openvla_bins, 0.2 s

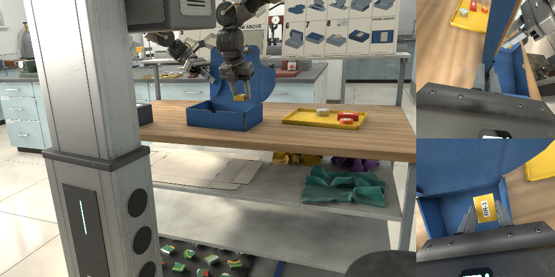R 121 -159 1246, 24 77 59, 86 10 -49, 40. L 23 -231 1368, 71 64 -30, -55 23 -81, 6. Base. Camera 331, -5 -95 -29

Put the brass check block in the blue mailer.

118 149 149 128 128 128 70 128 128 128 128 128 128 0 128 128 128
